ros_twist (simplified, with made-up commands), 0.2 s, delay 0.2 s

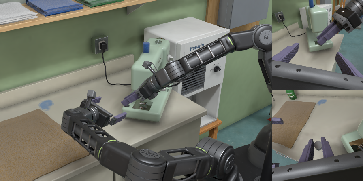R 536 197 174, 64 39 -66, 51 -86 0, 23. L 497 301 198, 44 -84 -33, -89 -36 -28, 110. Camera -505 941 935, 69 -53 -49, -60 -80 1

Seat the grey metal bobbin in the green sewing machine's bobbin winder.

right_twist: {linear: {x: 0.018, y: -0.112, z: 0.209}, angular: {x: 0.00, y: 0.00, z: -0.30}}
right_gripper: {position: 0.000}
left_twist: {linear: {x: 0.000, y: 0.000, z: 0.000}, angular: {x: 0.00, y: 0.00, z: 0.00}}
left_gripper: {position: 0.110}
